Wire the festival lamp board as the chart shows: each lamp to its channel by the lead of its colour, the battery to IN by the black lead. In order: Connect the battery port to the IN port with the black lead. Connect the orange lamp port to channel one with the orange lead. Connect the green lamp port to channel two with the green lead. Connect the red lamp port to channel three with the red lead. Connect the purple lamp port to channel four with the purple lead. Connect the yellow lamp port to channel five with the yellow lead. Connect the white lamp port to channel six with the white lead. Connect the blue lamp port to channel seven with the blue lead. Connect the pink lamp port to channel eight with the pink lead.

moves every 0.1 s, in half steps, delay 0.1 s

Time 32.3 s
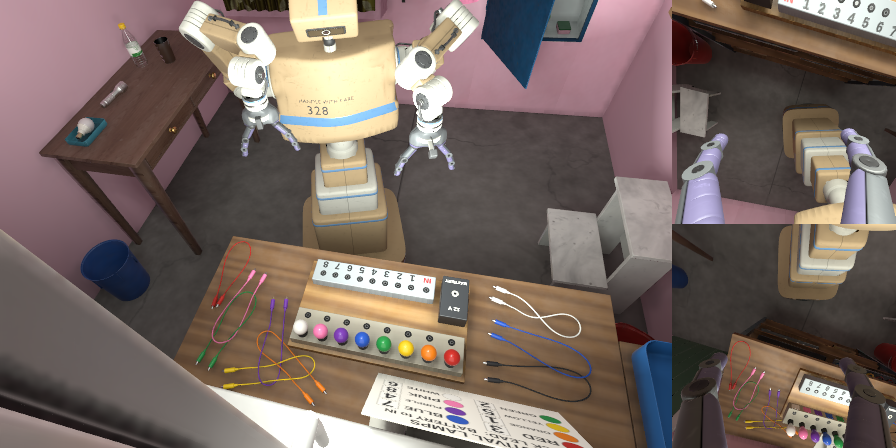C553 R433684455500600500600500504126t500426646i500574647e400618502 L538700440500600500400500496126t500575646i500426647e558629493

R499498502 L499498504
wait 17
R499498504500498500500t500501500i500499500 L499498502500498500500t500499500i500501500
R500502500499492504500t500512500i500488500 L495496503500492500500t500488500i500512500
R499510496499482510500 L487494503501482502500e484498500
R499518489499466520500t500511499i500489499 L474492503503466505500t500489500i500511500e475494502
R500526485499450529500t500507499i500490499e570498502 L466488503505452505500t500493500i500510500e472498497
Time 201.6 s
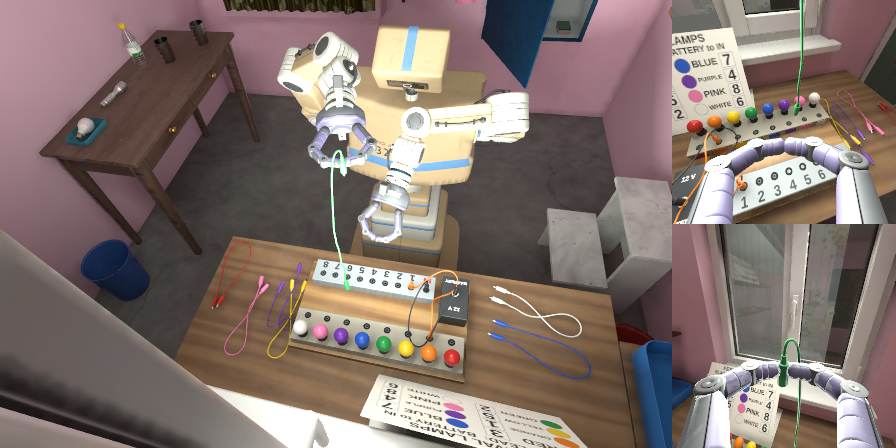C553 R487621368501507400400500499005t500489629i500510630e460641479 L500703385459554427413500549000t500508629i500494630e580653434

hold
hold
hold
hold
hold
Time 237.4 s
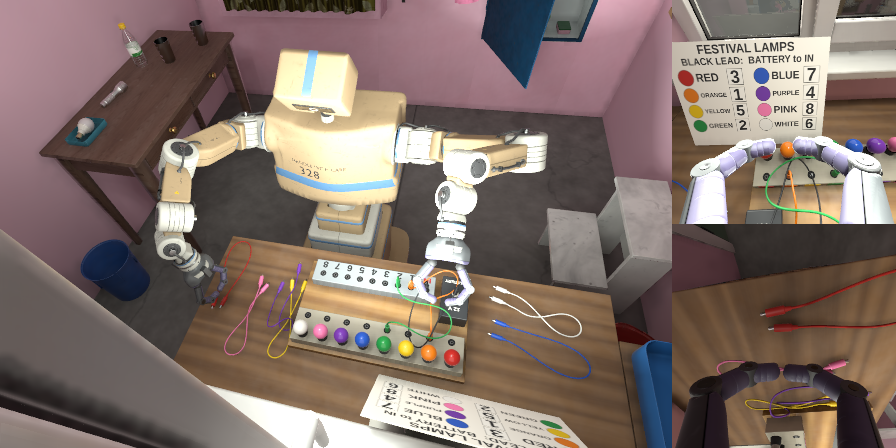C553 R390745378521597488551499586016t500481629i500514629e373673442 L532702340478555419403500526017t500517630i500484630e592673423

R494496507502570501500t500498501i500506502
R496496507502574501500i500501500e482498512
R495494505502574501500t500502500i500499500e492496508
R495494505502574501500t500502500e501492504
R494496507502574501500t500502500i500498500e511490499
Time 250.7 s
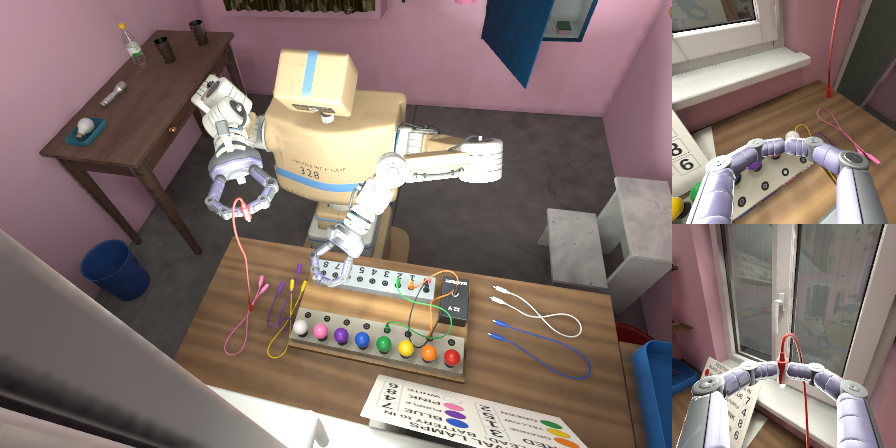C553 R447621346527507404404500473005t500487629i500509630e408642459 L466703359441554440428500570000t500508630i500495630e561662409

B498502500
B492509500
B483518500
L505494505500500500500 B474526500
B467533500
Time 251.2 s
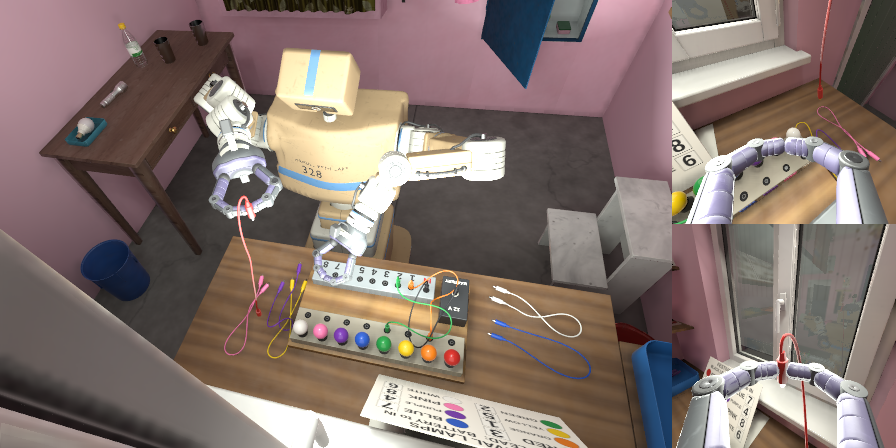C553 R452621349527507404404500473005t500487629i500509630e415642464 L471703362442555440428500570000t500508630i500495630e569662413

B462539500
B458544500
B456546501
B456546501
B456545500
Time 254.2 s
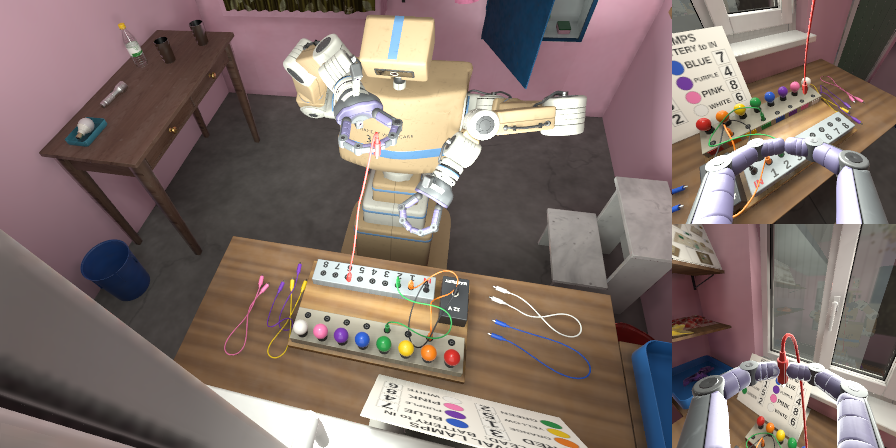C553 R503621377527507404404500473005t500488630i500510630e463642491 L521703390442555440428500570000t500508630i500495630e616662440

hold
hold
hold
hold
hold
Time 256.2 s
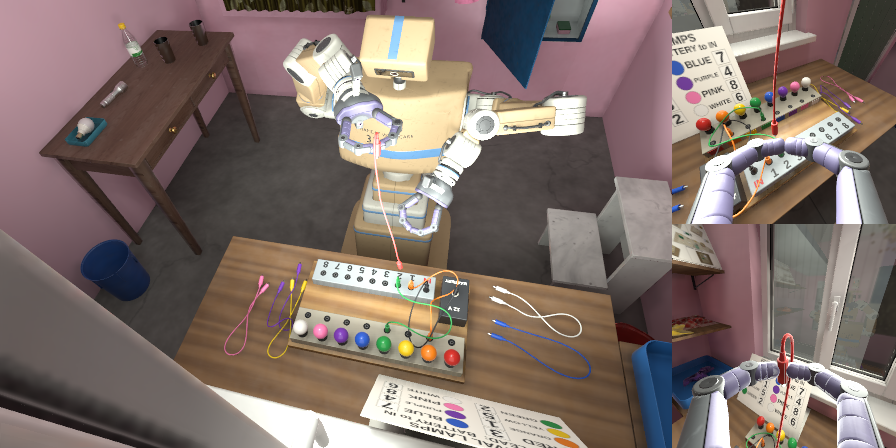C553 R503621377527507404404500473005t500488630i500510630e463642491 L521703390442555440428500570000t500508630i500495630e616662440

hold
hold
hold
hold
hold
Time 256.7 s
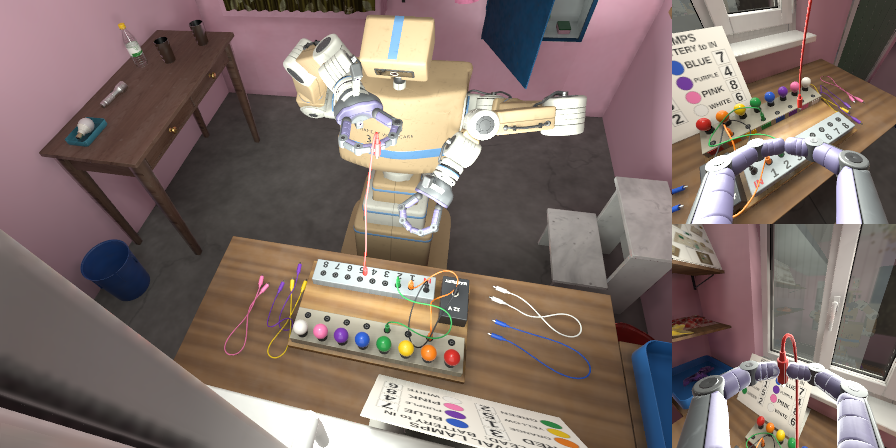C553 R503621377527507404404500473005t500488629i500510630e463642491 L521703390442555440428500570000t500508630i500495630e616662440

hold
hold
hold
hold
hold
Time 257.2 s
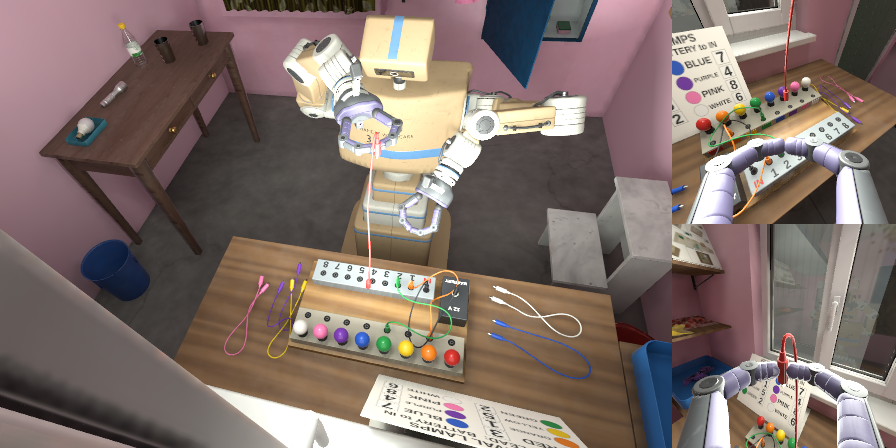C553 R503621377527507404404500473005t500488629i500510630e463642491 L521703390442555440428500570000t500508630i500495630e616662440

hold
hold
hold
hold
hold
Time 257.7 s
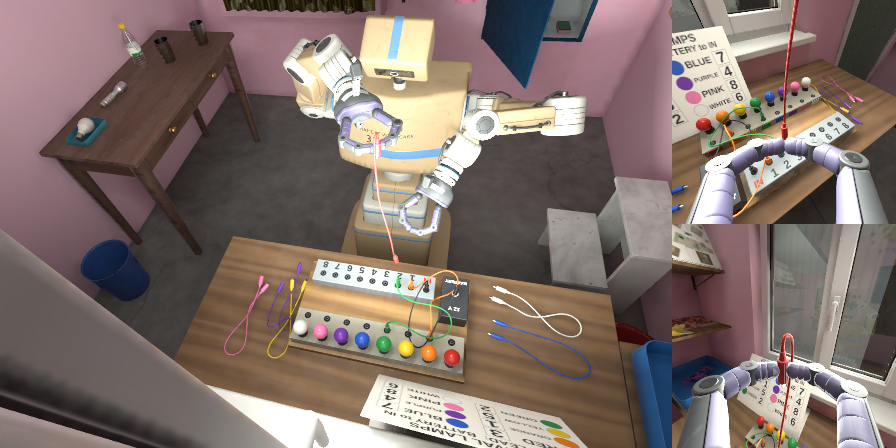C553 R503621377527507404404500473005t500488629i500510630e463642491 L521703390442555440428500570000t500508630i500495630e616662440

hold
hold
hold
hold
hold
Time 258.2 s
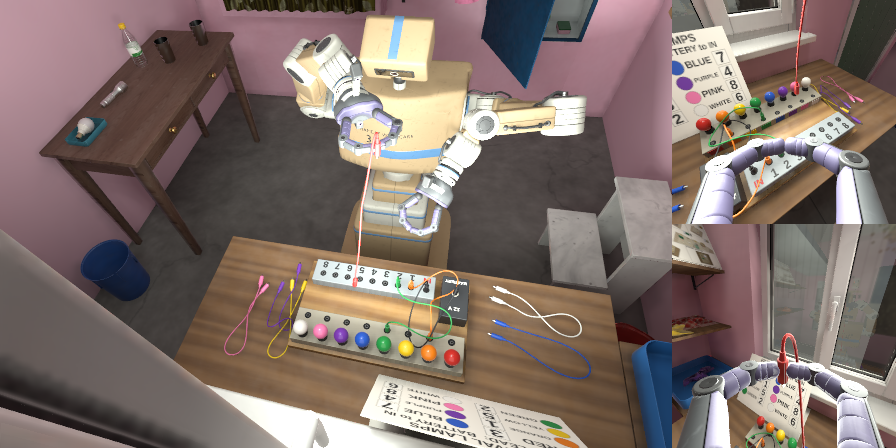C553 R503621377527507404404500473005t500488629i500510630e463642491 L521703390442555440428500570000t500508630i500495630e616662440

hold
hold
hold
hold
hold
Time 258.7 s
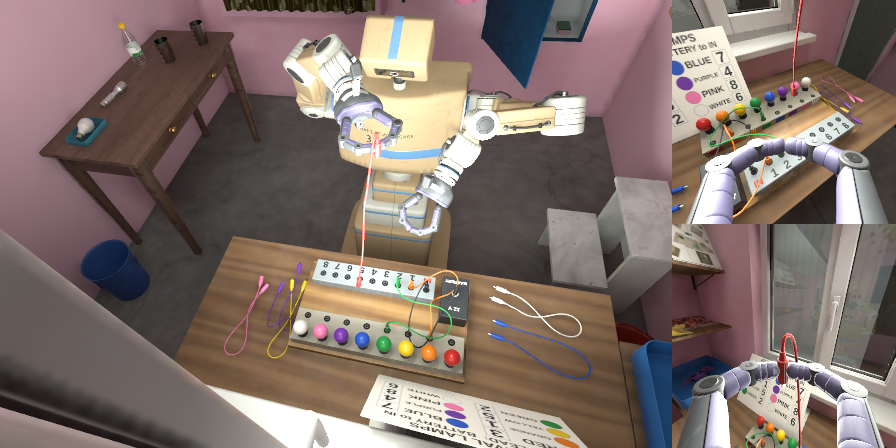C553 R503621377527507404404500473005t500488629i500510630e463642491 L521703390442555440428500570000t500508630i500495630e616662440

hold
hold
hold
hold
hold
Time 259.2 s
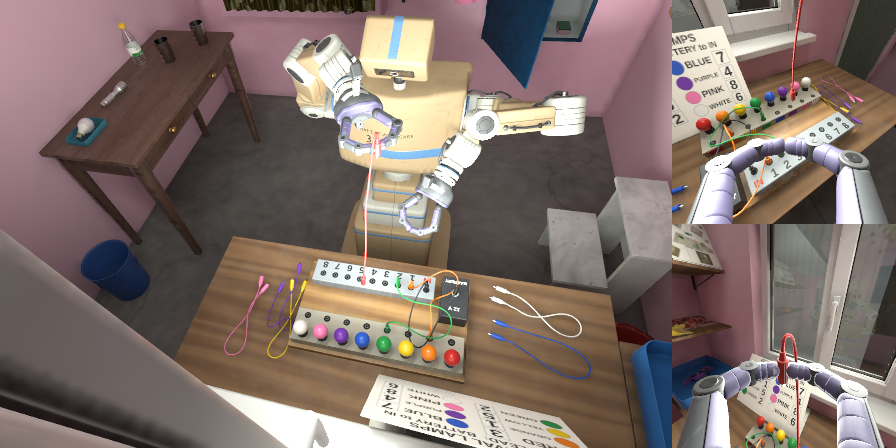C553 R503621377527507404404500473005t500488629i500510630e463642491 L521703390442555440428500570000t500508630i500495630e616662440

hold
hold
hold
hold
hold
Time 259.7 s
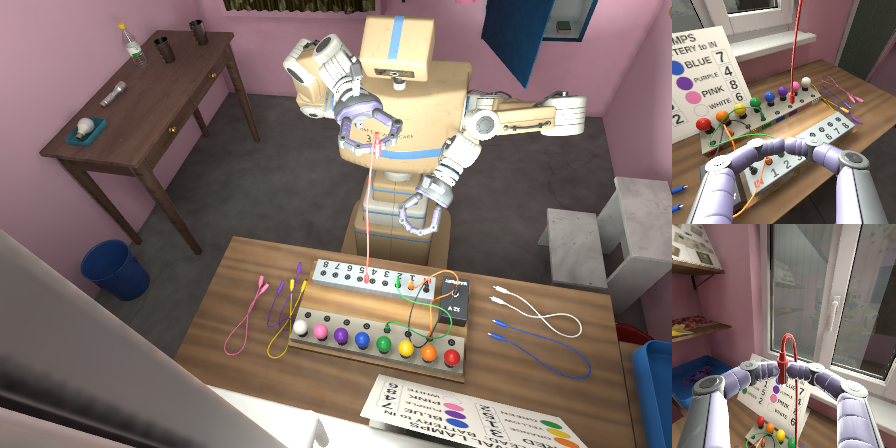C553 R503621377527507404404500473005t500488629i500510630e463642491 L521703390442555440428500570000t500508630i500495630e616662440

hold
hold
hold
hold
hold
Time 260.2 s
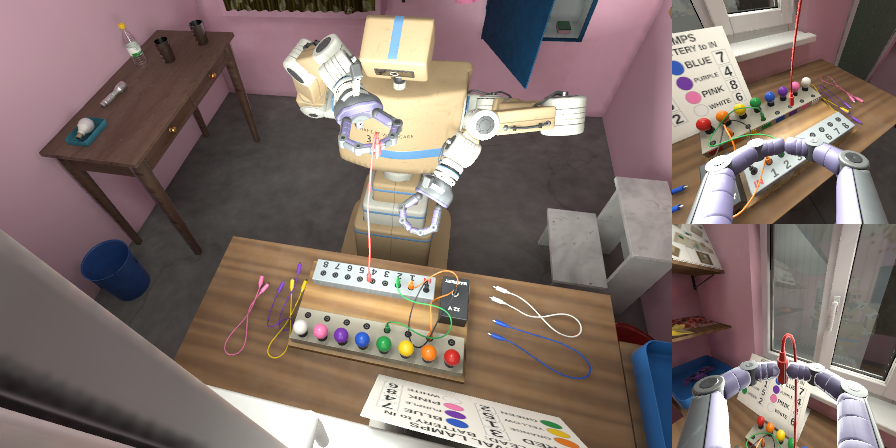C553 R503621377527507404404500473005t500488630i500510630e463642491 L521703390442555440428500570000t500508630i500495630e616662440

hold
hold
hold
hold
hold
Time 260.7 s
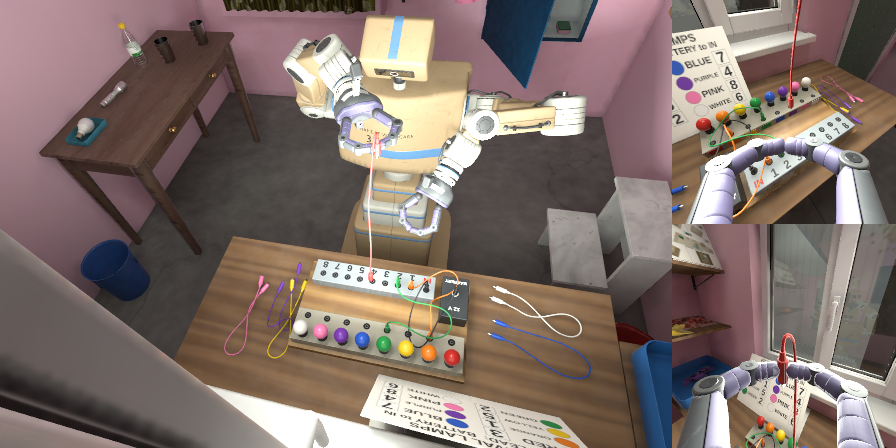C553 R503621377527507404404500473005t500488629i500510630e463642491 L521703390442555440428500570000t500508630i500495630e616662440

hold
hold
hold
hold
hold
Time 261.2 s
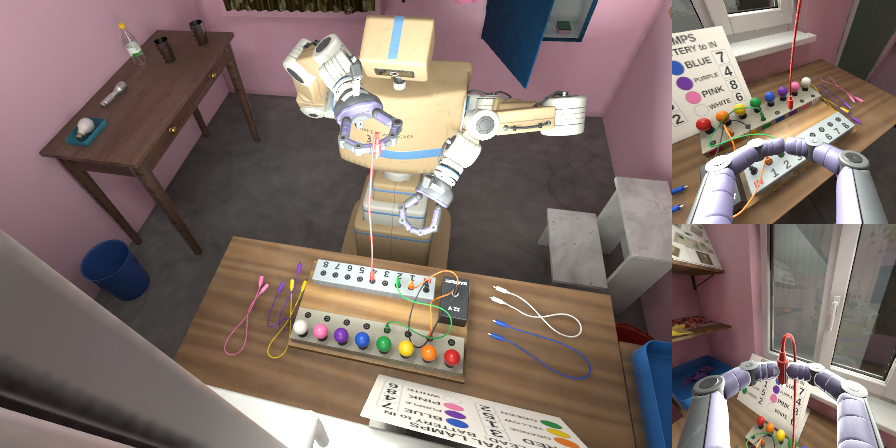C553 R503621377527507404404500473005t500488629i500510630e463642491 L521703390442555440428500570000t500508630i500495630e616662440

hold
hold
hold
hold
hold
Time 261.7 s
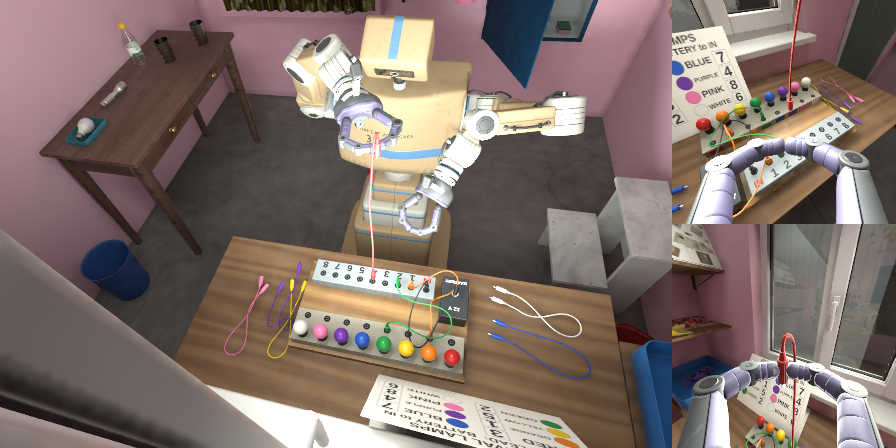C553 R503621377527507404404500473005t500488629i500510630e463642491 L521703390442555440428500570000t500508630i500495630e616662440

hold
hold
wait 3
L487504494t500500499i500500499
L470514482t500506500i500493500
L444532460t500513500i500485500
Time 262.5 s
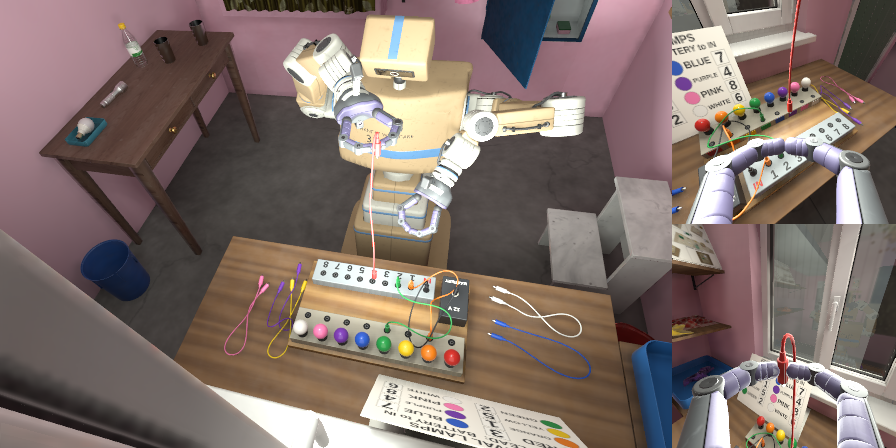C553 R503621377527507404404500473005t500488629i500510630e463642491 L519704388442555440428500570000t500509630i500493630e613663438

L424544444t500515502i500484501
L417552438t500510501
L422548442t500504500i500494500
L442538453t500500499i500498500
L457528466
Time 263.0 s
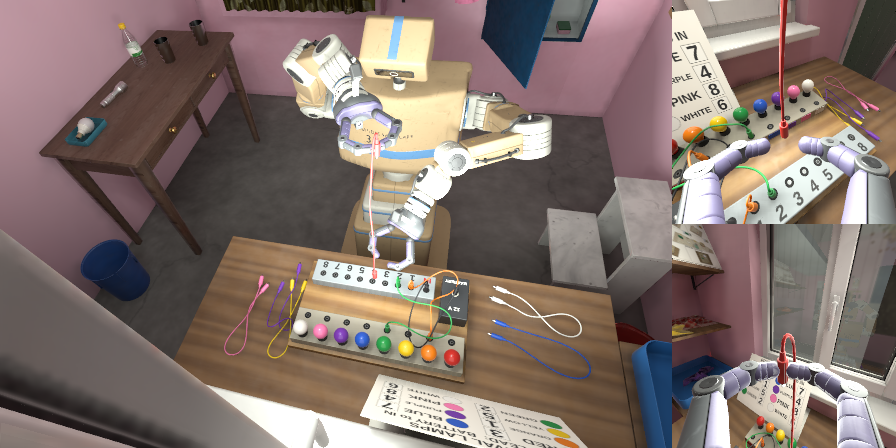C553 R502621377527507404404500473005t500488630i500510630e463642491 L500717374442555440428500570029t500523630i500478631e594671431

L475516479
L487508488
L497502497
hold
hold
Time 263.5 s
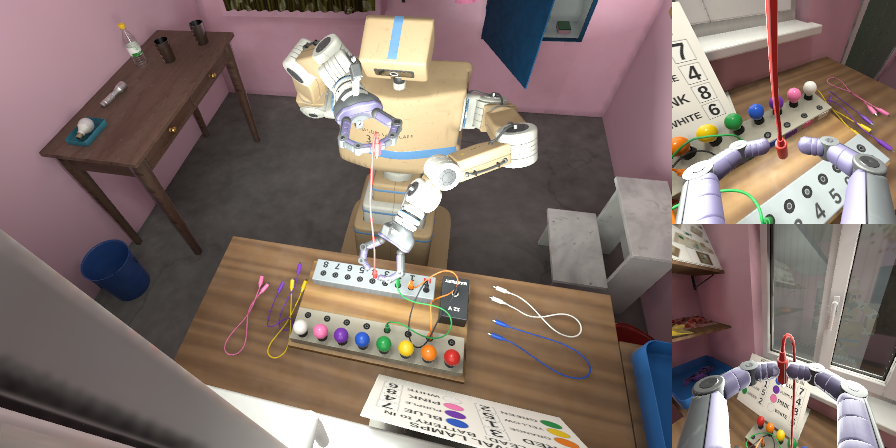C553 R503621377527507404404500473005t500488629i500510630e463642491 L497720370442555440428500570028t500523630i500478631e590674430

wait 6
L501500502t500494500i500505500
L504504501
Li500505500
L501500502t500498500i500505500
Lt500498500i500505500
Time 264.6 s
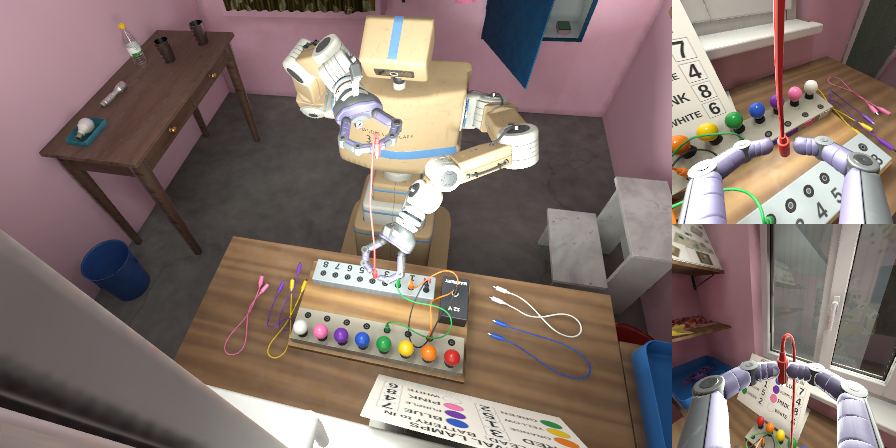C553 R503621377527507404404500473005t500488629i500510630e463642491 L497720370442555440428500570018t500517630i500482631e591674430

Lt500498500i500505500
Lt500497500i500505500
Lt500496500i500505500
Lt500496500i500505500
Lt500498498i500506496
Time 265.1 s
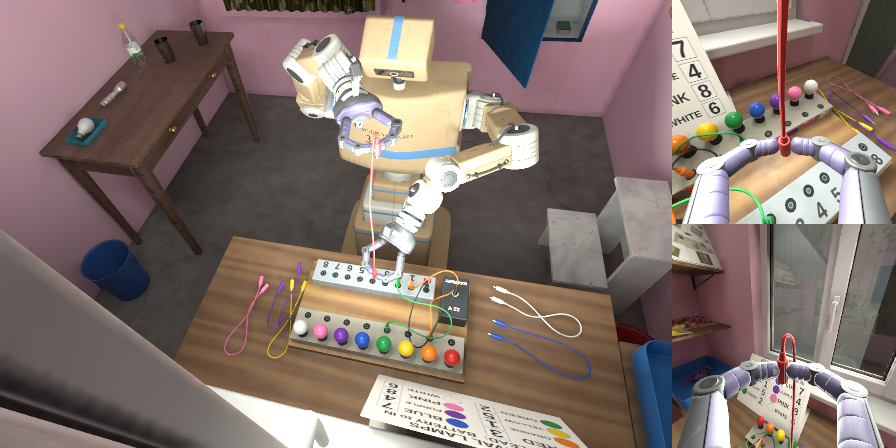C553 R503621377527507404404500473005t500488630i500510630e463642491 L497721370442555440428500570009t500514630i500488631e591674430

Lt500491493i500517488
Lt500485488i500525479
Lt500483488i500526480
Lt500483489i500526481
hold
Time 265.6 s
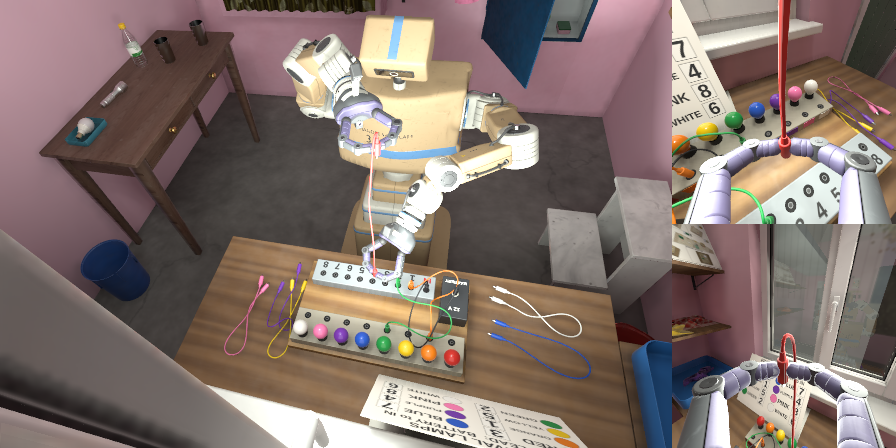C553 R503621377527507404404500473005t500488629i500510630e463642491 L497721370442555440428500570005t500512628i500491629e591674430

hold
R496510499502502501500 L514496493
R491526494504502501500 L532494480500504500500
R486550484508504500500 L560492460500508500500
R480572474512506501500 L581492443500510500500
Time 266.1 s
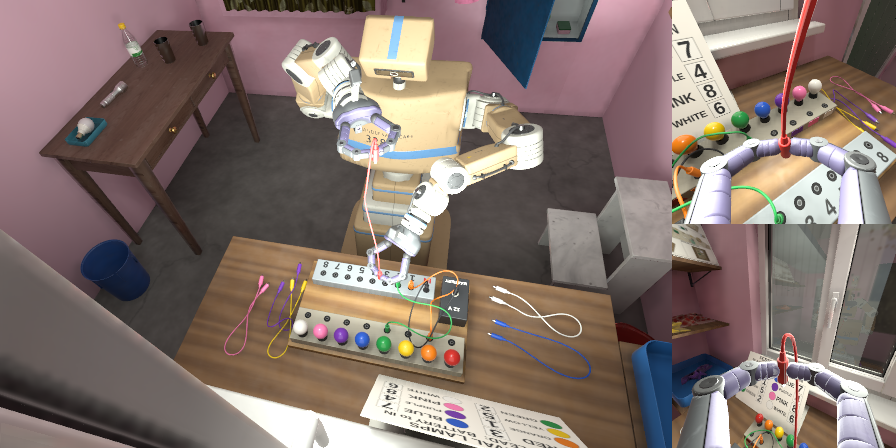C553 R501626375525510404403500474005t500488629i500510630e461643490 L503720366440555441430500572005t500512629i500491629e596675429

R474592466516508500500 L600496427499510502500
R471602461518510501500 L606504421
R467608460520510501500 L607518419497502503500
R469608461520510503500 L600532421495498503500
R467610462520510503500 L592544427495496503500e517538492
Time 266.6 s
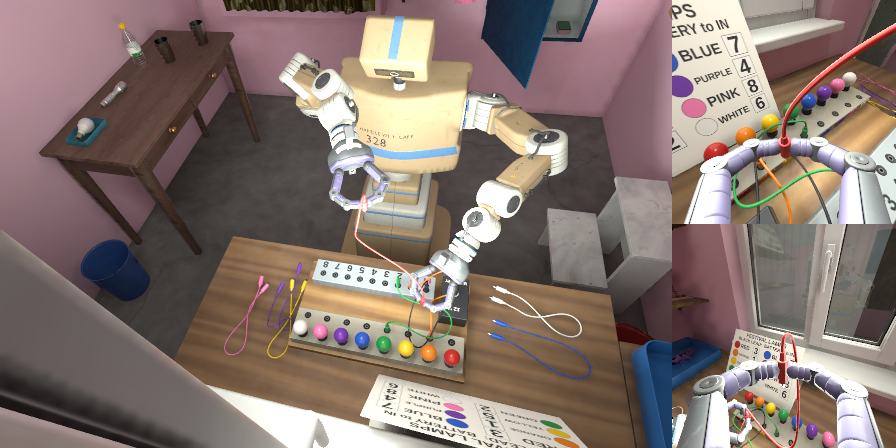C553 R494650366518524405402502482005t500488629i500510630e460648484 L527722347437553444433500574005t500512629i500491629e609680429

R469606463520510501500 L579550438495496503500e506538491
R469594467516510500500 L555550459495496503500e502536492
R474582472514508502500 L536548474e496540491
R482560483510506501500 L515534492
R488536491506504500500 L504518499
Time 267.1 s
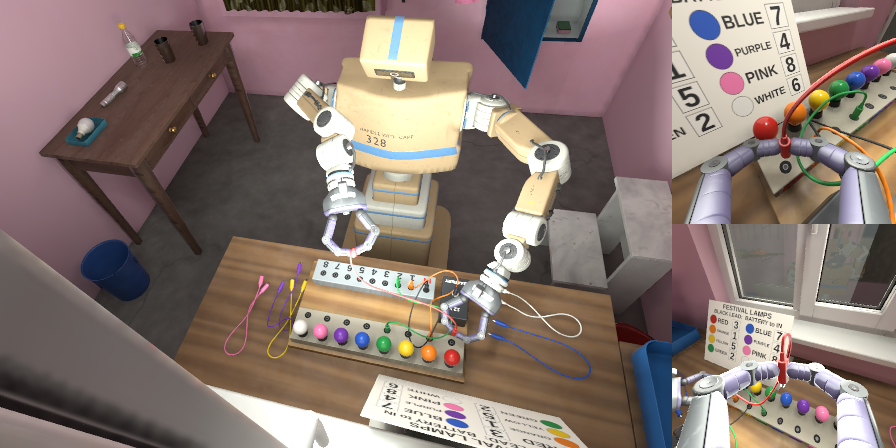C553 R487676356511538408401503490005t500488629i500510630e461657475 L542735335437551441431500573005t500512629i500491629e612689427

R492514498 L499506504498498499500
hold
hold
L499498504
hold
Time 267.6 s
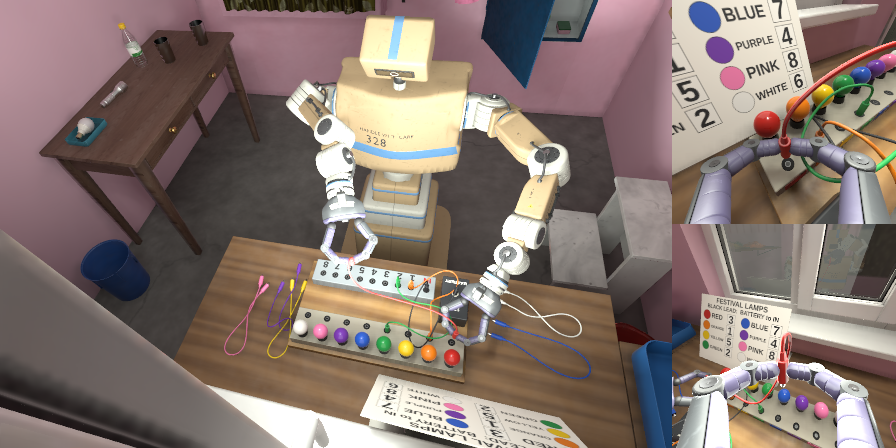C553 R486679355510540409400504491005t500488629i500510630e462660473 L543737334438550440431501572005t500512629i500491629e613691427

Lt500483489i500527480
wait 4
R498498508 L497496505
hold
hold
hold
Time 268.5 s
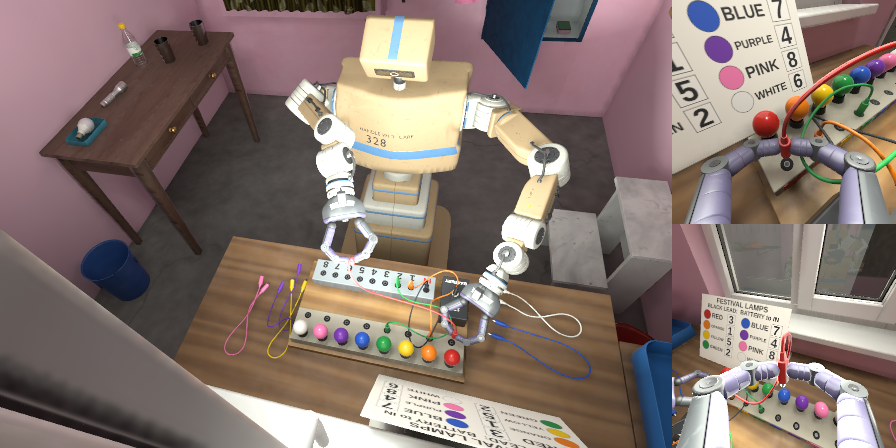C553 R486679355510540409400504491005t500488629i500510630e462660473 L542737335438550440431501572005t500512629i500491630e613691427

hold
L499500504
L499504504
L499508504
L499508504
L498508506
L497508505
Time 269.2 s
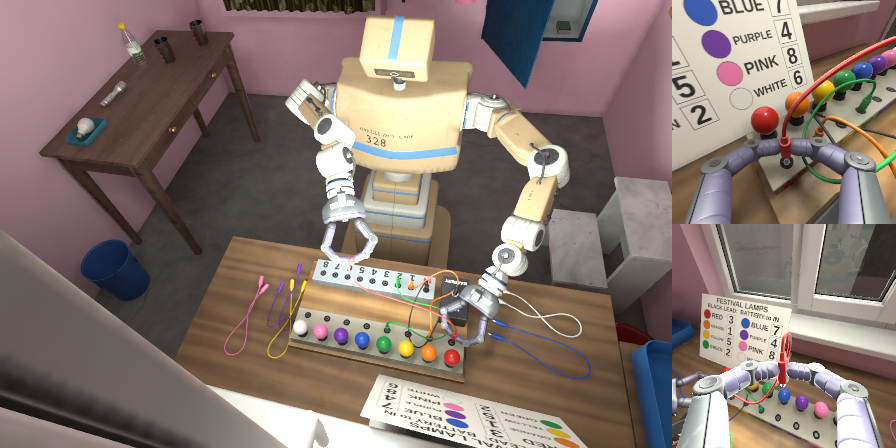C553 R486679355510540409400504491005t500488629i500510630e462660473 L542740335438550440431501572005t500512629i500491630e613692427

L497508503
L497508503
L499508504
L498508506
L499508504
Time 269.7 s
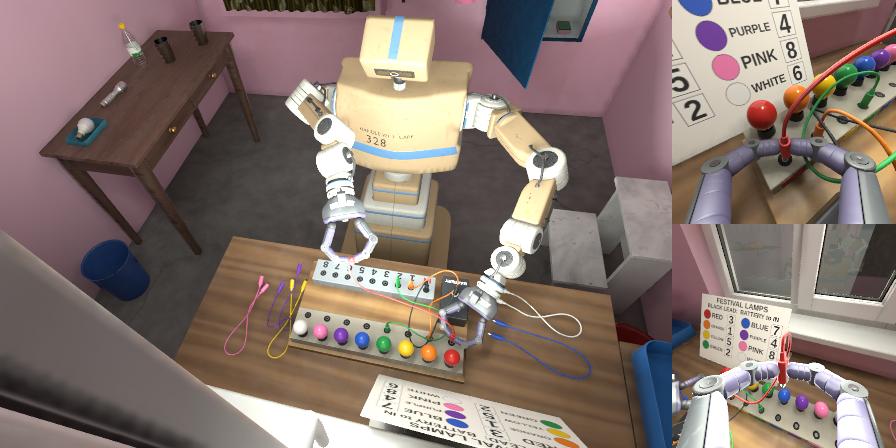C553 R486679355510540409400504491005t500488629i500510630e462660473 L542743335438550440431501572005t500512629i500491630e613694427

L499508504
L499508504
L499506504
L499510504
L499514504
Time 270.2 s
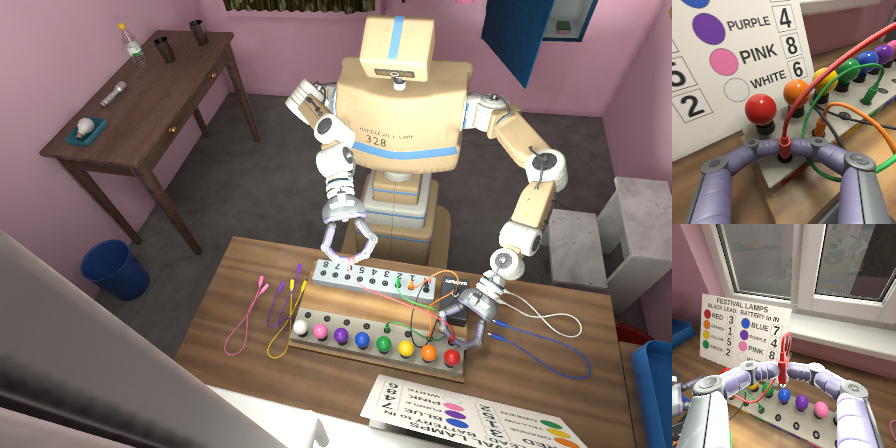C553 R486679355510540409400504491005t500488629i500510630e462660473 L542745335438550439431501572005t500512629i500490630e613695426

L498516506
L498518506
L498520506
L498524506
L500526506
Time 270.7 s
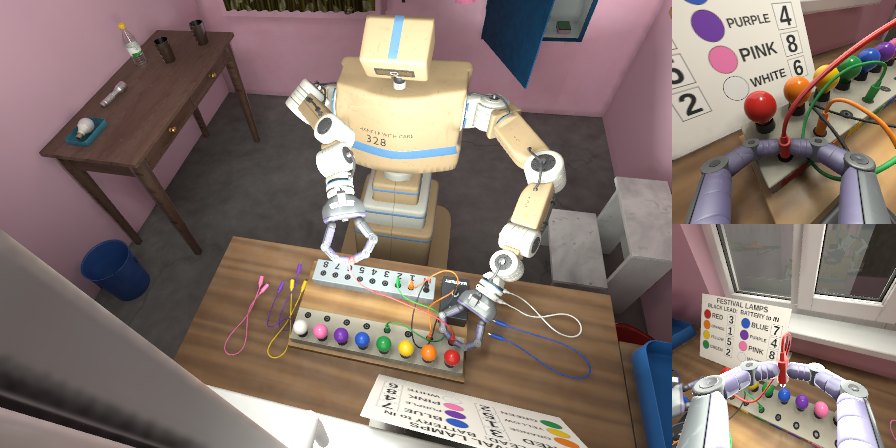C553 R486679355510540409400504491005t500488629i500510630e462660473 L542746335438549439431501572005t500512628i500490630e612697426

L498524506
L500528506
L499496504500500500500
L500496506502500499500
hold
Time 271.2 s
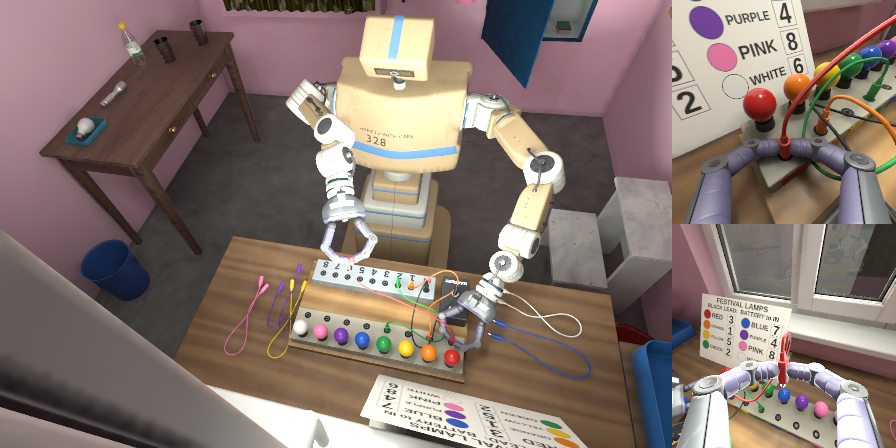C553 R486679355510540409400504491005t500488629i500510630e462660472 L542747334438549439431501572005t500512628i500491630e612697426

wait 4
L499496504
hold
hold
hold
Lt500483488i500527479
Lt500487492i500521485
Lt500499498i500505495
Lt500508502i500491500
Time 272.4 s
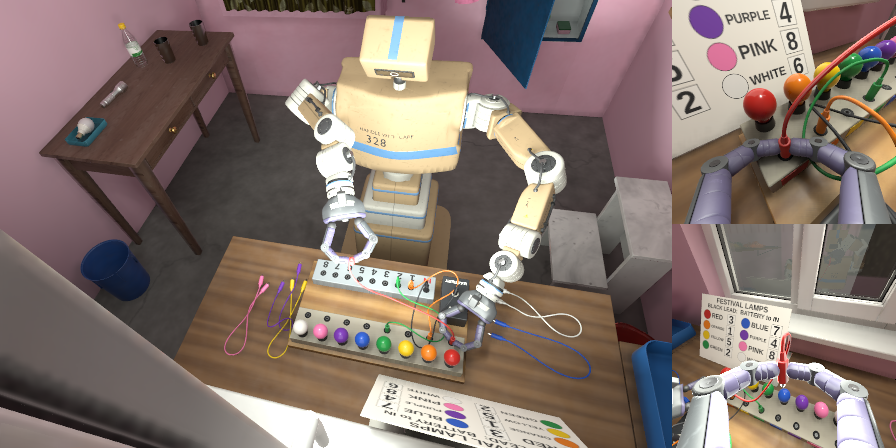C553 R486679355510540409400504491005t500488629i500510630e462660473 L542747335438550440431501572005t500512629i500490630e612697426

Lt500510503i500488501
Lt500510502i500487501
Lt500504500i500493501
Li500498500
Li500501500
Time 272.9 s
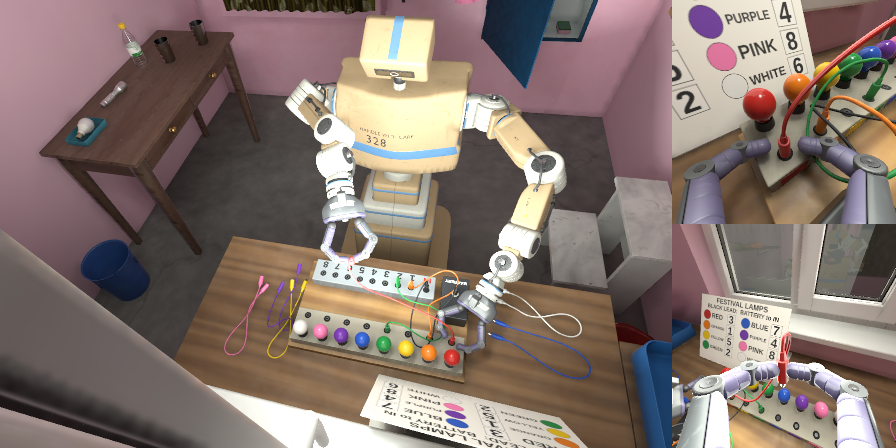C553 R486679355510540409400504491005t500488629i500510630e462660473 L542747335438550440431501572028t500522630i500478630e612697426

L500496506
L500492506
L502478507501500498500
L504460509
L505438512
L506422510
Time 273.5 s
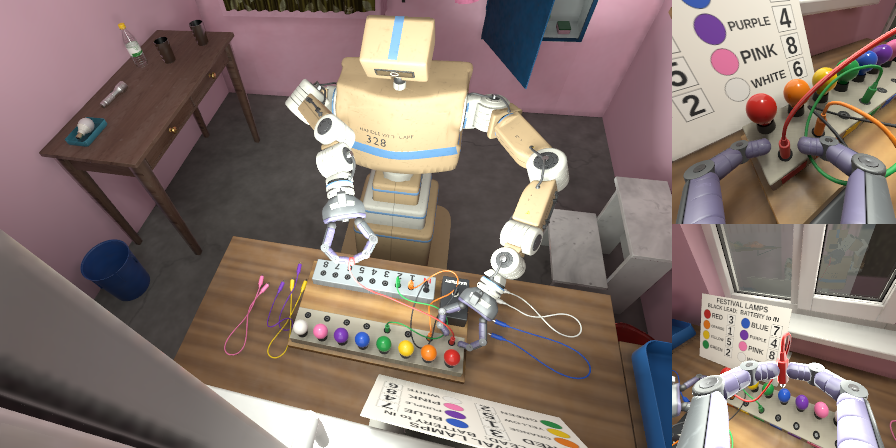C553 R486679355510540409400504491005t500488629i500510630e462660473 L543742336438550440431501572026t500522630i500479630e614692427

L506412510
L509412513
L520420524
L532432535
L531454537
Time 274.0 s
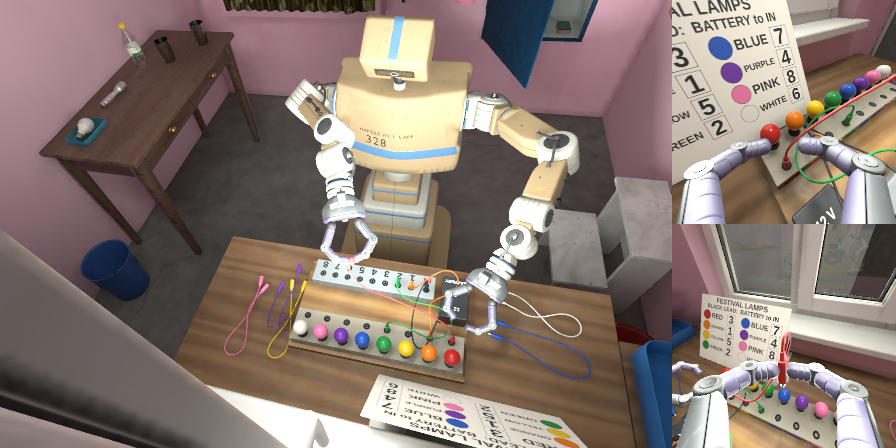C553 R486679355510540409400504491005t500488629i500510630e462660473 L545723338438550440431501572026t500522630i500479630e618683430

L523472529
L512486516
L504492507
hold
hold
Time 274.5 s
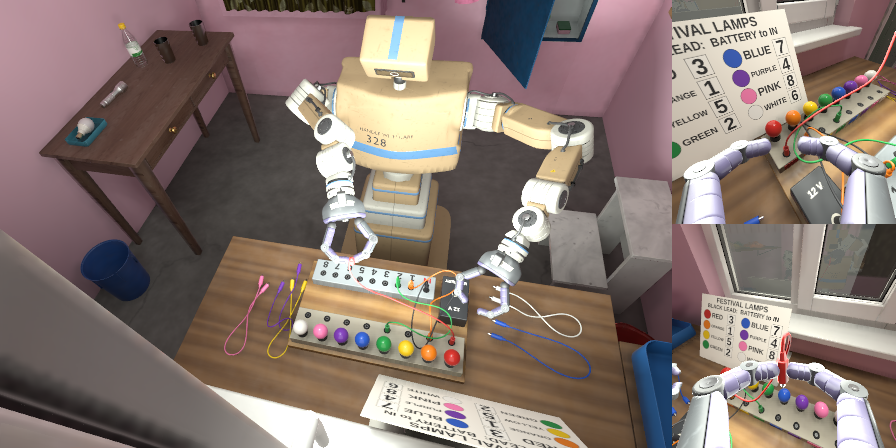C553 R486679355510540409400504491005t500488629i500510630e462660473 L551717344438550440431501572026t500522630i500479630e625679434

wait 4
L498496501
hold
hold
hold
L506486516t500495500i500504500
L515472531
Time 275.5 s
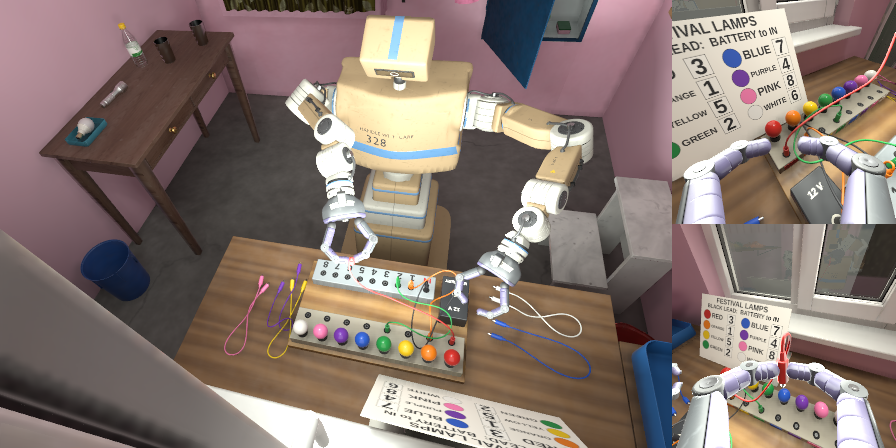C553 R486679355510540409400504491005t500488629i500510630e462660473 L551717343438550440431501572026t500522630i500479630e625679434

L531448556502498501500t500498500i500501500
R500500506 L542430575504498499500t500497498i500507497
R507510512500498500500 L550416590505498497500t500499500i500501500
R516524519500496500500 L553410595505498497500t500496498i500508497
R532548529500494500500 L551412594505498497500t500502501i500499501
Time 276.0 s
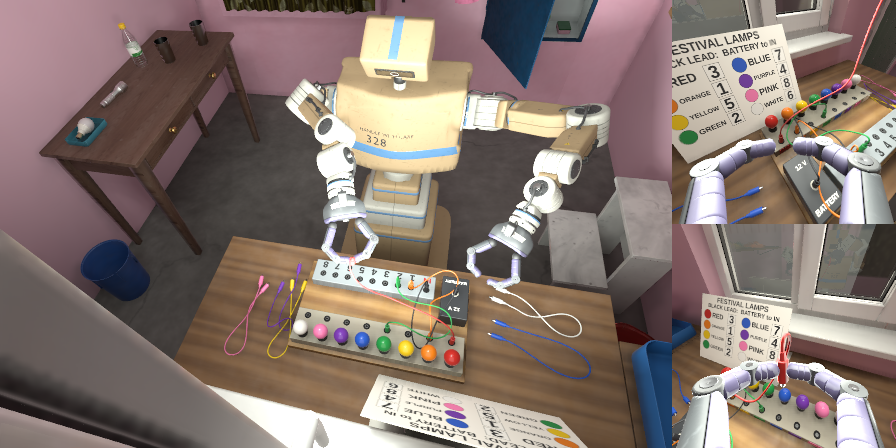C553 R487680355510540409400503491005t500488629i500510630e461660473 L559704357439551439430500571015t500517629i500485629e637673444

R547572540500490500500 L546422585505498497500t500501501
R560590547500486500500 L533442561i500497502
R567598553500486500500 L520462541
R568602554500486500500 L509480521i500499501
R564602554498490499500 L504490509502500499500
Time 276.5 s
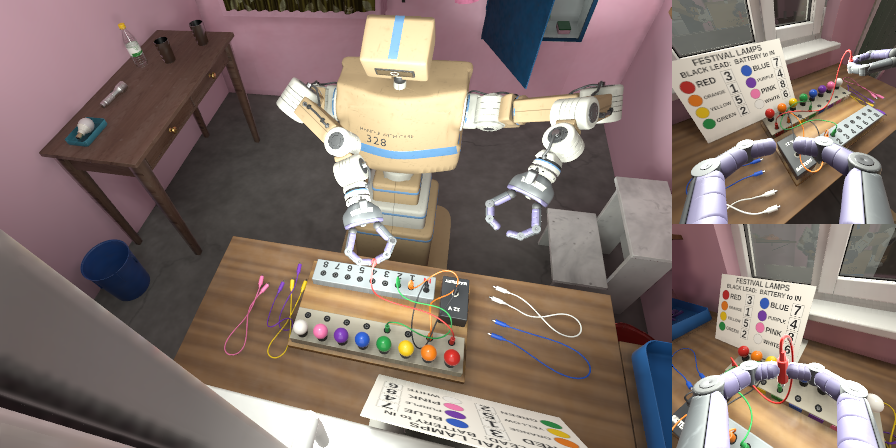C553 R500699365518540410402503482005t500488629i500510630e456659473 L570688375441553439429500570017t500517630i500484630e647669456

R537602553492504498500
R511602551482518497500
R487596542474526495500t500509494i500487491e523572461
R477590533470528496500t500511493i500484489e519600453
R476576520472522497500t500512492i500481487e510602461
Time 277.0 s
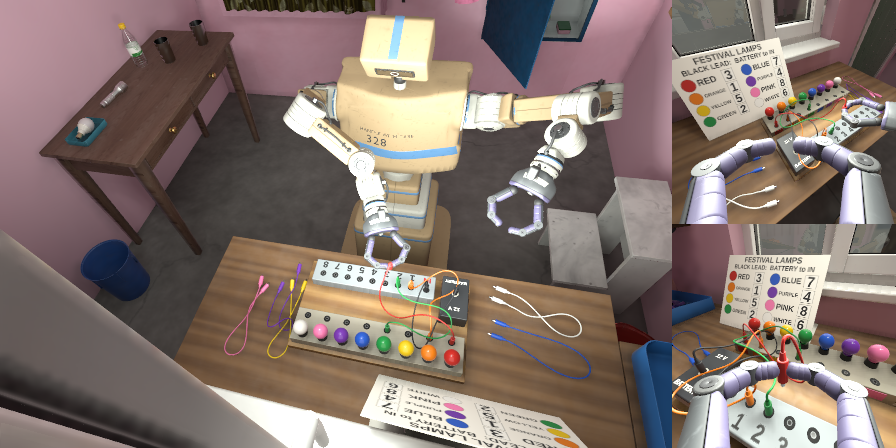C553 R507727378511527404401504490005t500488629i500510630e459675465 L571687376441554440428499570017t500517630i500484631e646669457

R487562511475512500500t500514491i500479485e515584473
R492540506484506500500t500513491e512554485
R497524505490502499500t500509494i500484490e508532492
R497508503494502498500t500507496i500488493 Le498494501
hold
